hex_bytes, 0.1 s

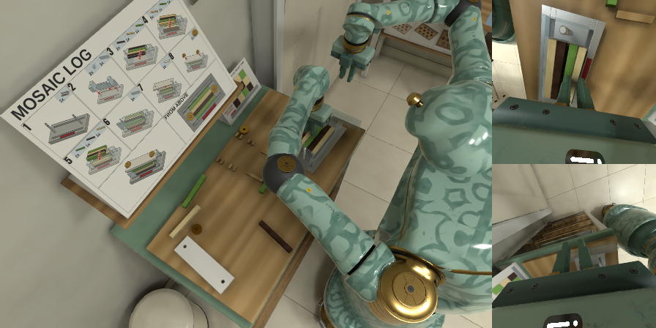R 254 829 766, 1 100 1, 79 0 -62, 16. L 133 891 609, 7 100 -5, -79 9 61, 12. Base. Camera 972, -6 87 49, 100 7 0

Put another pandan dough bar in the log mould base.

800800800800800800DA77FA7FC7FC800800800E64800800800
